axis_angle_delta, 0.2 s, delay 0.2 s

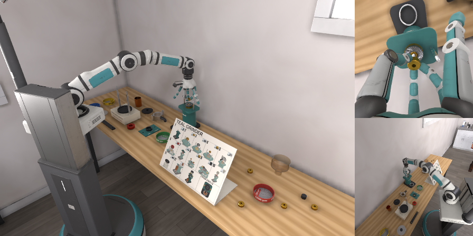R 629 -456 227, 0 0 -100, 99 -16 0, 21, tips 0 -19 146, 95 -31 143, 11 16 146, -11 15 146, -91 -29 145. Base. Camera -813 -1011 983, 79 35 -51, 39 -92 -4

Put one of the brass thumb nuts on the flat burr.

position: 0.0 -0.3 -0.9; rotation: -0.86 -0.51 -0.06 0.3; gripper: 0.6; thumb: 0.0 1.3 -0.7; index: 0.5 -0.2 -0.4; middle: -0.7 -1.0 -0.7; ring: 0.6 -1.0 -0.6; little: 0.0 0.0 0.0
base: 0.0 0.0 0.0
